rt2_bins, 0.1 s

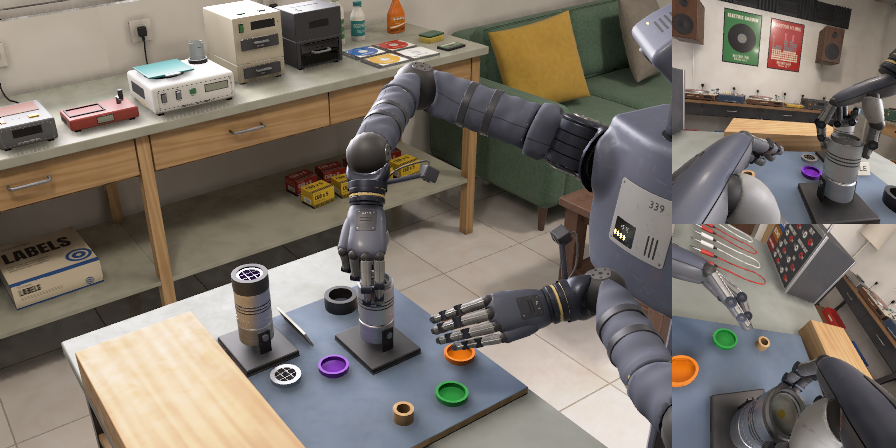R 534 -146 135, 0 0 -100, 51 86 0, 52, tips 14 12 124, 24 80 125, 6 79 125, -10 40 59, -21 39 54. L 439 -36 108, 50 -65 -57, -86 -31 -41, 96, tips 15 12 123, 21 -106 124, 4 -106 125, -13 -107 122, -28 -104 102. Camera 987 809 814, -33 -82 -47, -92 40 -5

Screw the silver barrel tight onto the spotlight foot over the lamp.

0 128 128 128 128 128 98 157 128 128 128 128 128 128 128 128 128 128 128 128 128 129 127 128 128 128 128 128 128 0 128 128 128 128 128 128 128 128 128 128 128 128 128 128 128
